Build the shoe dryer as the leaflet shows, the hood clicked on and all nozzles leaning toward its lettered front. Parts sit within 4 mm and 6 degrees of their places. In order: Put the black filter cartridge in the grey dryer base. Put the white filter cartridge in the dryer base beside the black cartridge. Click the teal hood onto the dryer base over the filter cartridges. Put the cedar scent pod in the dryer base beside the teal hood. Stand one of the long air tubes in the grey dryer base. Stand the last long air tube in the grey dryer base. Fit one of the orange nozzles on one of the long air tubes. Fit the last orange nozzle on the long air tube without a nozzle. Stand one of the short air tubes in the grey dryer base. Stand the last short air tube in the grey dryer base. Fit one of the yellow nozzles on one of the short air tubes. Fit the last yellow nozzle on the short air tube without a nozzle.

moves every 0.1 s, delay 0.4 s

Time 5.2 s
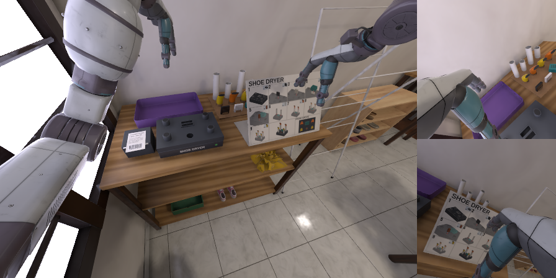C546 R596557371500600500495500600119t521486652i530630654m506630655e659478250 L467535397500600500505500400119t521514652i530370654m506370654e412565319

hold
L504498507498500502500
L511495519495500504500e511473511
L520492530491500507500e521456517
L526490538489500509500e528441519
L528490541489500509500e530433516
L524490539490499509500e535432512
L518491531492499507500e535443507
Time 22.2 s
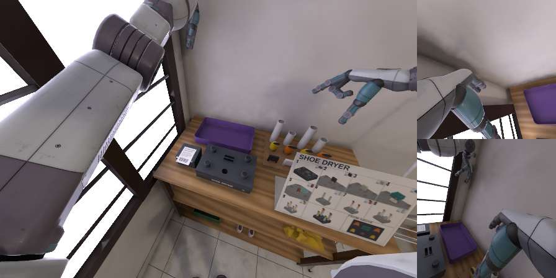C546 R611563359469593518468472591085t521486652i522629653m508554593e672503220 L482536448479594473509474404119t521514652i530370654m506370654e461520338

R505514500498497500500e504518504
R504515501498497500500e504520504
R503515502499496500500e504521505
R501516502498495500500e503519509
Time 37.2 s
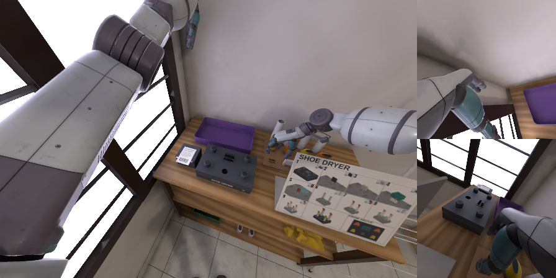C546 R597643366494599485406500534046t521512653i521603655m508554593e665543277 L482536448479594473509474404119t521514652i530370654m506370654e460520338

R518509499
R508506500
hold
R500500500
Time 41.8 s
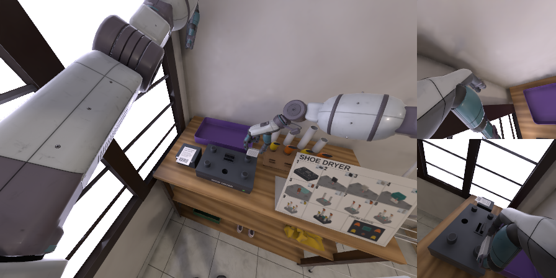C546 R557631364495598483406501534030t521523653i522591655m509555579e658538290 L482536448479594473509474404119t521514652i530370654m506370654e460520338

R484515500
R494510500
R498504501
hold
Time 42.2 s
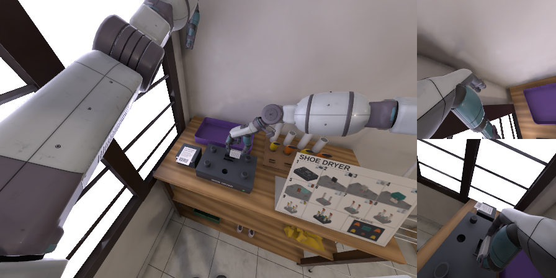C546 R535634364494598484406500535030t521523653i522591655m509555579e648537304 L482535448479594473509474404119t521514652i530370654m506370654e461520338

hold
hold
R500500500
hold
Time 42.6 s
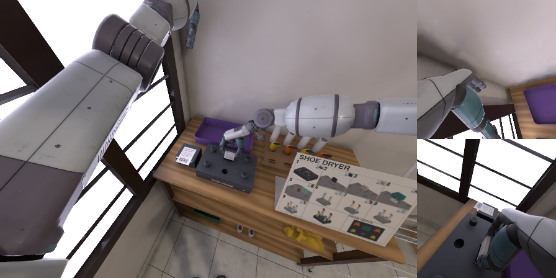C546 R530638364494598484406500535030t521523653i522591655m509555579e644539308 L482535448479594473509474404119t521514652i530370654m506370654e460520338

hold
R499503499501501499500
R499506499502501498500
R499507499
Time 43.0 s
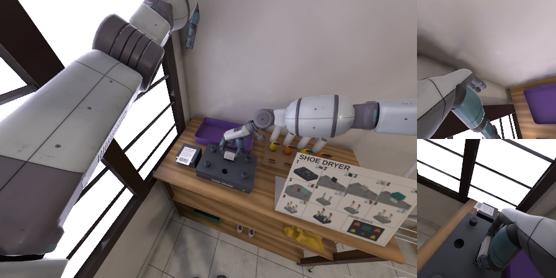C546 R531639364494598484406500535030t521523653i522591655m509555579e645539307 L482536448479594473509474404119t521514652i530370654m506370654e461520338

R499507499
R500509500
R501510500e497501503
R501510500e496501504
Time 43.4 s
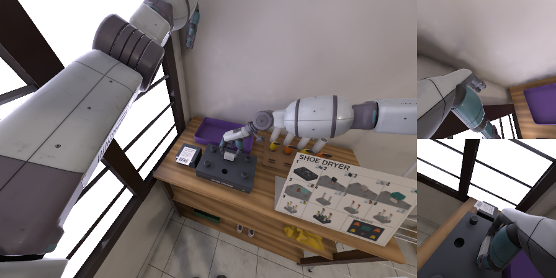C545 R530640364495599486406501535030t521523653i522591655m509555579e644539308 L482536448479594473509474404119t521514652i530370654m506370654e460520338

R500511500e497504503
R500512500e498506502
R500511500e498505502
R500506500e498503501
